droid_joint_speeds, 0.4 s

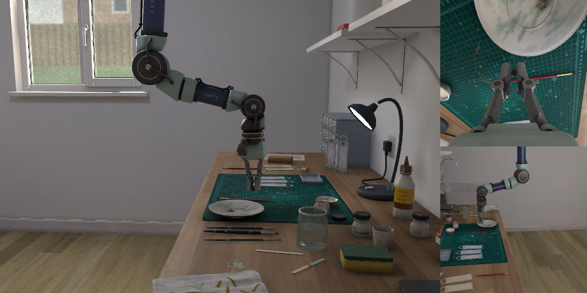R joints 68 -12 88 -1 -74 -68, 91 -239 69, -1 -4 -100, -2 100 -4, 8. Torso joints 563. Base. Camera -1087 -595 377, 92 36 -15, 37 -93 0

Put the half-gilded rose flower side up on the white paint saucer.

[0.15, -0.08, 0.06, -0.05, 0.06, -0.87, 0.94, 0.000, 0.000, 0.000, 0.000]
